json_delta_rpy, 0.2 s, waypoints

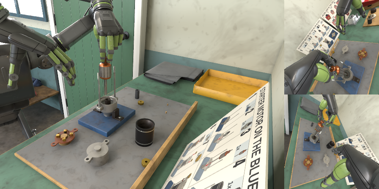R 506 56 241, -1 0 -100, 35 94 0, 96, tips 15 -12 123, 21 106 124, 4 106 125, -13 107 122, -28 104 102. L 443 269 244, -1 0 -100, -94 35 1, 14, tips 15 -33 124, 24 -61 125, 6 -63 126, -10 -42 56, -22 -42 51. Base. Camera 949 -76 427, -62 64 -46, 70 71 5

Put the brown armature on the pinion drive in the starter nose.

{"right": {"position": {"x": -0.8, "y": 0.7, "z": 0.4}}, "left": {"position": {"x": 5.2, "y": 3.3, "z": -6.1}, "rotation": {"roll": -0.1, "pitch": -0.4, "yaw": 0.0}, "grip": 0.00, "thumb": {"thumb_x": 2.0, "thumb_y": -27.2, "thumb_z": -11.8}, "index": {"index_x": -2.8, "index_y": 12.8, "index_z": -4.9}, "middle": {"middle_x": -0.6, "middle_y": 14.9, "middle_z": -7.0}, "ring": {"ring_x": -0.1, "ring_y": 0.4, "ring_z": 0.2}, "little": {"little_x": 0.5, "little_y": 0.3, "little_z": 0.2}}, "base": {"forward": 0.1, "left": 0.1, "turn_left": 0.0}}
